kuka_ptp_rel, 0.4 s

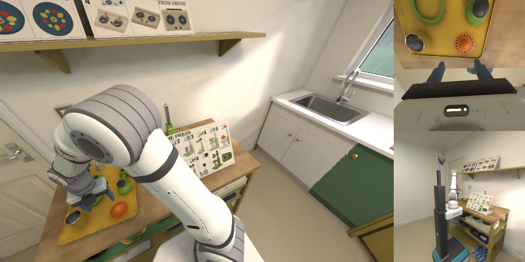R joints -46 23 111 0 45 42, 394 349 150, 0 0 -100, 6 -100 0, 72. Torso joints 564. Base. Camera 0 111 726, 69 -35 -63, -46 -89 0

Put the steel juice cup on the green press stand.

PTP_REL {A1 -4.97, A2 12.74, A3 -17.64, A4 -0.25, A5 4.82, A6 4.66}
